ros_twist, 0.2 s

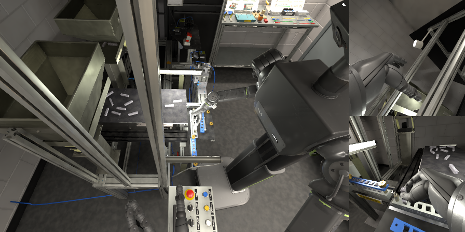R 287 -258 919, 17 67 -72, 98 -20 5, 1, tips 13 30 104, 13 50 106, 5 37 56, -8 36 50, -18 34 45. L 548 194 1456, 15 -98 13, -88 -19 -43, 81, tips 13 10 103, 18 -89 104, 3 -89 105, -11 -90 102, -24 -88 86. Base. Camera 533 235 1793, -11 -55 -83, -99 17 2

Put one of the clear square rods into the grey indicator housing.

right_twist: {linear: {x: -0.002, y: 0.000, z: -0.021}, angular: {x: 0.00, y: 0.00, z: 0.00}}
right_gripper: {position: 0.000}
right_thumb: {thumb_x: 0.000, thumb_y: 0.000, thumb_z: 0.000}
right_index: {index_x: 0.000, index_y: 0.000, index_z: 0.000}
right_middle: {middle_x: 0.000, middle_y: 0.000, middle_z: 0.000}
right_ring: {ring_x: 0.000, ring_y: 0.000, ring_z: 0.000}
right_little: {little_x: 0.000, little_y: 0.000, little_z: 0.000}
left_twist: {linear: {x: 0.002, y: -0.001, z: 0.000}, angular: {x: 0.00, y: 0.00, z: 0.00}}
left_gripper: {position: 0.081}
left_thumb: {thumb_x: 0.000, thumb_y: 0.000, thumb_z: 0.000}
left_index: {index_x: 0.000, index_y: 0.000, index_z: 0.000}
left_middle: {middle_x: 0.000, middle_y: 0.000, middle_z: 0.000}
left_ring: {ring_x: 0.000, ring_y: 0.000, ring_z: 0.000}
left_little: {little_x: 0.000, little_y: 0.000, little_z: 0.000}
cmd_vel: {linear: {x: 0.000, y: 0.000}, angular: {z: 0.00}}
